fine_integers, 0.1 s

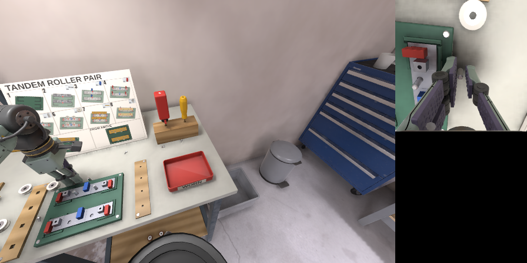R 615 294 35, 0 0 -100, 99 10 0, 12. Base. Head -18 43. Camera 235 -26 486, 70 -23 -68, -31 -95 0
61494,29362,3495,21071,23301,9,1218,0,0,0,-3128,7422

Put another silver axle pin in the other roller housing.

61497,29359,3511,21065,23301,9,0,0,-3,0,-3126,7422
